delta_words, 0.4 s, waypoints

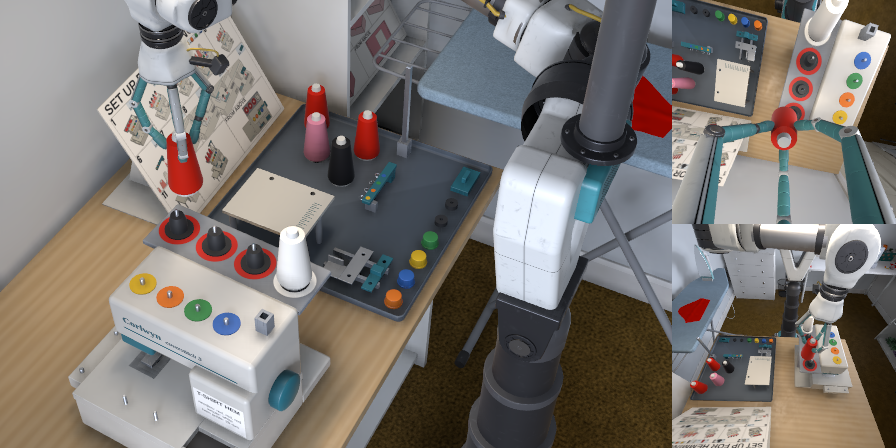R -242 1067 1184, 1 100 0, -71 1 -71, 34, tips 0 -23 199, 20 12 199, -21 12 199. Base. Camera 2243, 0 72 69, 100 0 0

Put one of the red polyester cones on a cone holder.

R left 17 down 20 near 23 tipaway 0 close 15t500513496i484491494m516490494 B500500500
